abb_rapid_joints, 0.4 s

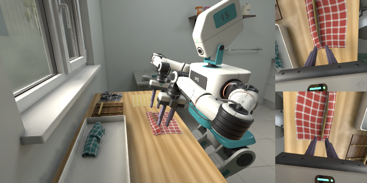R joints 108 31 -93 123 -86 82 1, 382 -62 60, 22 9 -97, 98 2 22, 34. L joints 94 49 -78 131 -90 93 -7, 378 148 60, 23 -8 -97, -97 -2 -23, 34. Torso joints 212. Base. Camera 561 803 485, -7 -94 -34, -100 8 -1
T_ROB_R: MoveAbsJ [108.1,31.3,-93.1,123.3,-86.4,82.2,0.8], vmax, fine, tool0;
T_ROB_R: g_MoveTo 34.3;
T_ROB_L: MoveAbsJ [94.3,48.5,-78.0,131.1,-90.2,93.2,-7.1], vmax, fine, tool0;
T_ROB_L: g_MoveTo 34.2;
Set_torso [212.4];
Set_base [0.0,0.0,0.0];

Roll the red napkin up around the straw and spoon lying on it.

T_ROB_R: MoveAbsJ [107.9,31.1,-91.6,119.6,-80.9,83.9,-2.7], vmax, fine, tool0;
T_ROB_L: MoveAbsJ [94.9,47.5,-76.9,127.1,-84.7,95.1,-9.2], vmax, fine, tool0;
